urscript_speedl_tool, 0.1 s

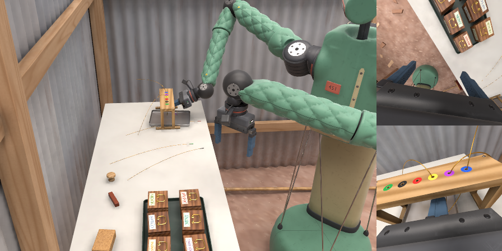R -100 880 1781, -91 41 -7, -8 0 100, 0. L 146 648 1033, 0 100 0, -76 0 65, 110. Camera 1740, 0 49 87, 100 0 0

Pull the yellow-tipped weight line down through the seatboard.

speedl(in_tool([-0.079, -0.003, -0.009, 0.00, -0.45, -0.01]), a=5) # right
rq_move(255) # right
speedl(in_tool([0.000, 0.000, 0.000, 0.00, 0.00, 0.00]), a=5) # left
rq_move(0) # left
